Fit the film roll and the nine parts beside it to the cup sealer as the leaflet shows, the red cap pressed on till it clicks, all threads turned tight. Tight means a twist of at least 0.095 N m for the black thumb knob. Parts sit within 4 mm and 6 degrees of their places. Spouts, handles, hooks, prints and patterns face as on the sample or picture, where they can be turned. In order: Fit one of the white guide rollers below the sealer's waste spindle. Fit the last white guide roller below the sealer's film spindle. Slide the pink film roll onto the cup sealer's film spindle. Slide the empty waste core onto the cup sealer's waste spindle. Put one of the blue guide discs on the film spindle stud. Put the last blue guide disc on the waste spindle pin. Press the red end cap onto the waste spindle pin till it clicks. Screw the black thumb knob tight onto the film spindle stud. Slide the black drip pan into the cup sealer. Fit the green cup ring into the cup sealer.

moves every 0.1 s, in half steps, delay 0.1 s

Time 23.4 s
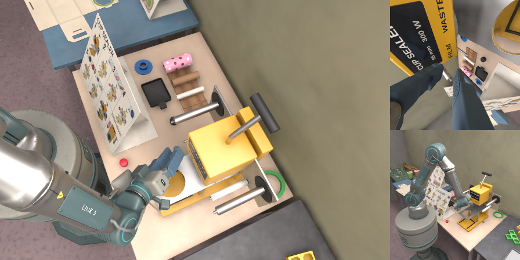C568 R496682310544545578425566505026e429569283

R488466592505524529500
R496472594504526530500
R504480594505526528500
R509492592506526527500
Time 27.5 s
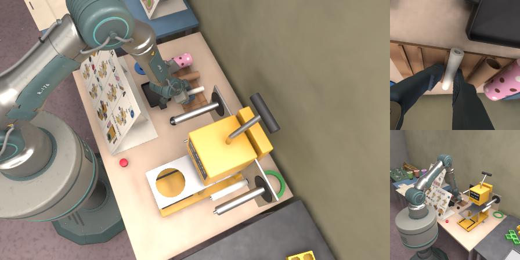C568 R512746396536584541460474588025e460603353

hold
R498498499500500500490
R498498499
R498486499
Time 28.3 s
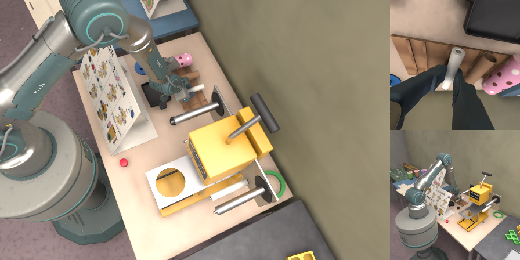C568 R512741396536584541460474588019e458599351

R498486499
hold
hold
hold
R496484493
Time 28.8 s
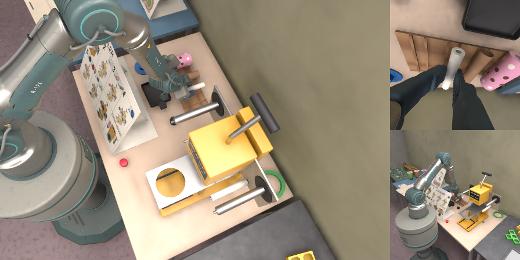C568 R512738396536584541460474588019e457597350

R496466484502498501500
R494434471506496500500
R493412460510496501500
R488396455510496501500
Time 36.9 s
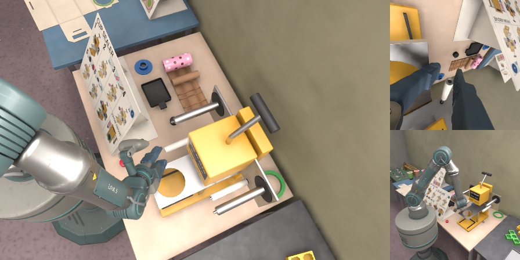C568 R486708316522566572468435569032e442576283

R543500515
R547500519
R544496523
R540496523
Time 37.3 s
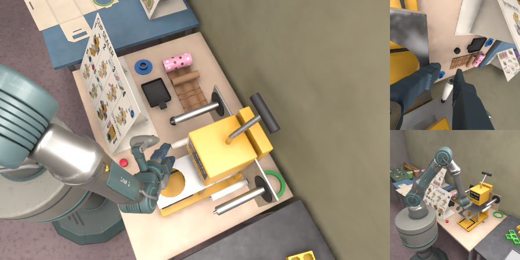C568 R493708320522566572469435569032e445578286

R536496523
R533496518500500498500
R529496516
R521496512
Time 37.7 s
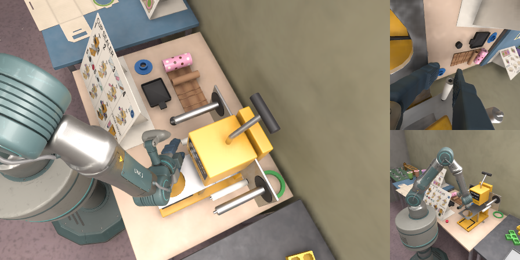C568 R501707324522566572468435569034e448579289

R513496509
R506496504
hold
hold
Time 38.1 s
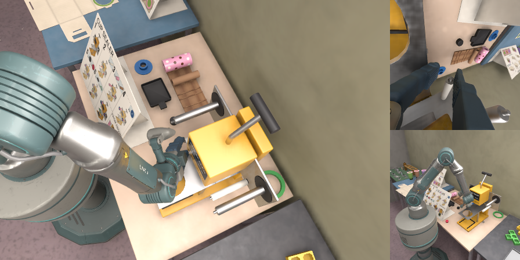C568 R503707325522566572468435569034e449580290

R486498495
R471496490
R458484501
R456470521498502500500
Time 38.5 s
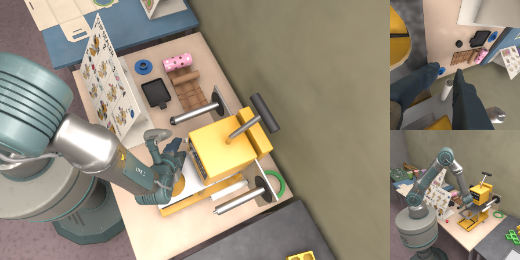C568 R500707324522566572468435569034e448579289

R459458545496502500500
R460452559496502500538
R459444573494504498500
R458440581492506495500
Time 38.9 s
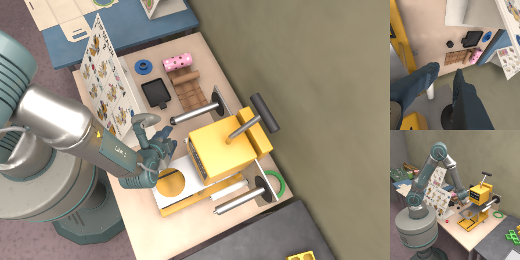C568 R492699333523568570469437571040e439571296

R460440590490506493500
R468446594490506493500
R483454599486508491500
R497462604485508487500
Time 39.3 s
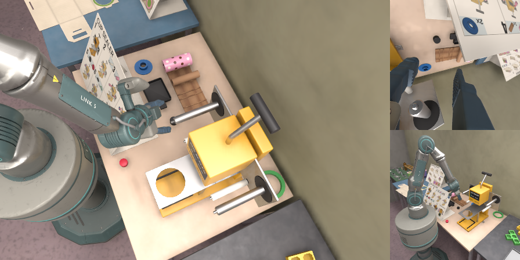C568 R486688351530571563470444577072e420561308

R511476607483506485500
R521488607481506485500
R528502608479504487500
R527514606479504491500
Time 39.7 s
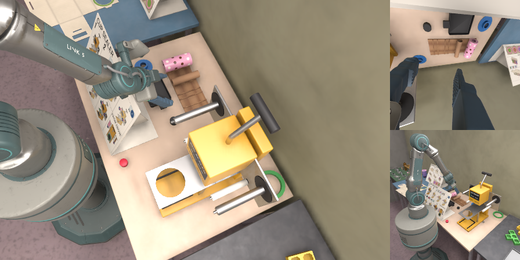C568 R488684373540576551470458586072e411559317

R524530602478502494500
R521544598478500498500
R513558594477498503500
R510566590477498507500
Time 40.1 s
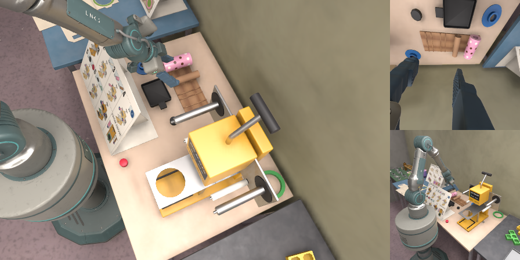C568 R493691393542582538470473591072e417563331

R506570586476496508500
R503572582477494512500
R499576580478492516500
R499578580480492516500
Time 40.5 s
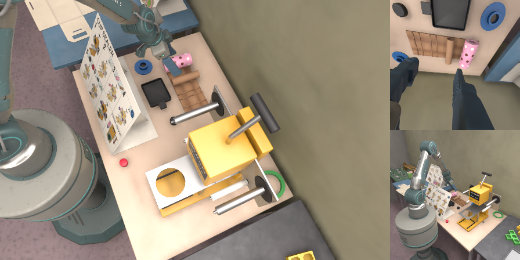C568 R494704409537589526469485594072e427573349

R498578581481492517500
R498578577482492519500
R500580571483492520500
R501576564485492518500
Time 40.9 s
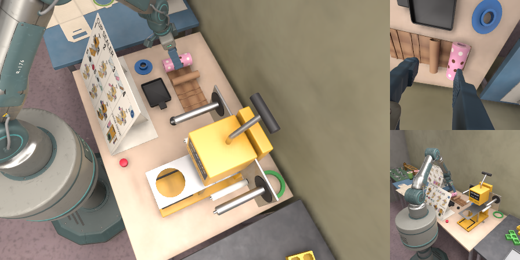C568 R494722427522597512465496594072e436590367

R502560546489494513500
R501540526494496509500
R501518509499498504500
hold
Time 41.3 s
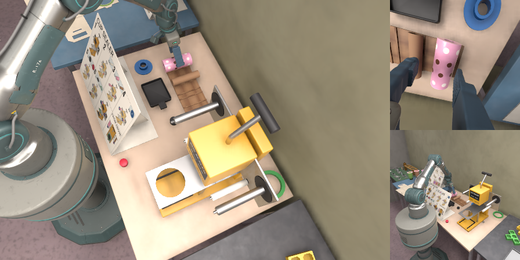C568 R494734436513599505462500592072e441606377

R501496498
hold
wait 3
R502496496
hold
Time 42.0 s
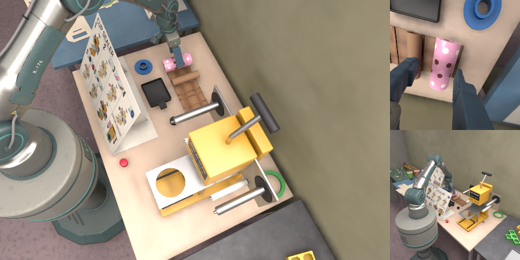C568 R495734436513599506462500592072e441607378

R502496496
hold
hold
R502500501
R504502502
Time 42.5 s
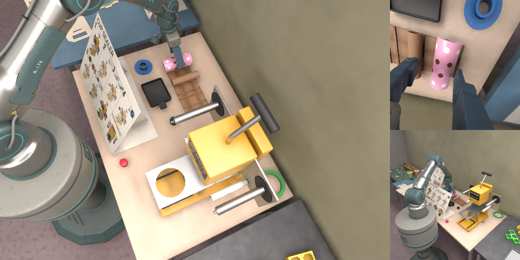C568 R495734436513599506462500592072e442607377

R504508502
R503512499
R503522499
R504532500
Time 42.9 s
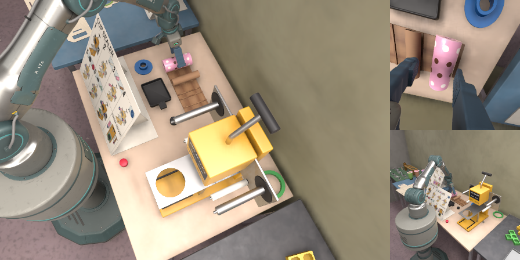C568 R496736436513599506462500592072e442608378

R504538500
R505540498
R503532497
R503526497
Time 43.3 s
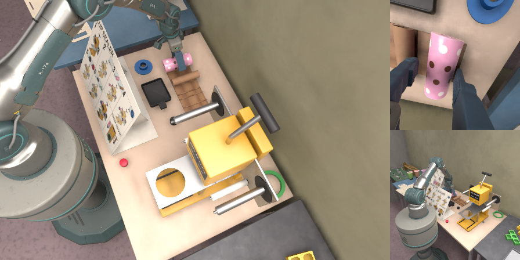C568 R497744437513599506462500592072e444614380

R503514499
R502508496
hold
hold
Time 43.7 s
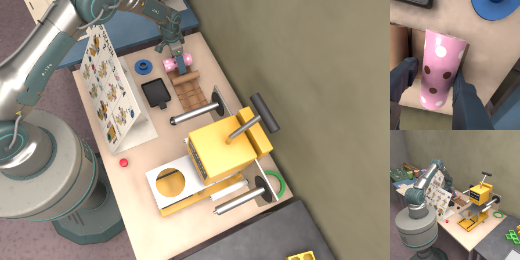C568 R497748437513599506462500592072e446617381

R499496497500500500476
hold
hold
hold
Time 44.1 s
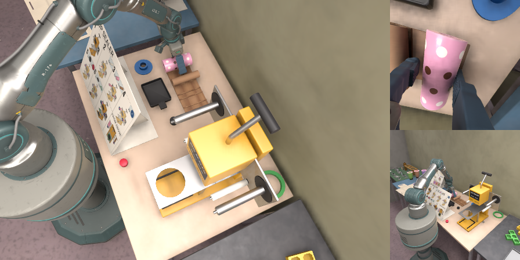C568 R498748437513599506462500592063e446617381

hold
hold
R499496497500500500492
R499484497
